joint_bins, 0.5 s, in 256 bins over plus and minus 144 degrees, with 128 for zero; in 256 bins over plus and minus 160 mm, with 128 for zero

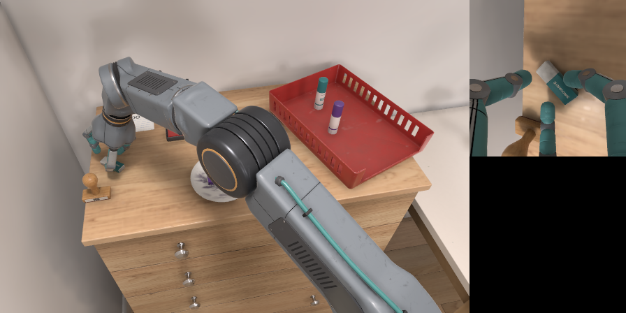R joints -35 57 47 -4 64 129, 650 472 41, 19 36 -91, -42 -81 -41, 40, tips 0 -28 147, 24 14 146, -24 14 147. Torso joints 519. Camera 6 273 682, 67 -11 -74, -18 -98 -1

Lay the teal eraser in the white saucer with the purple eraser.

128 130 127 129 127 128 58 128 131 128 126 126 128 131 127 128 128
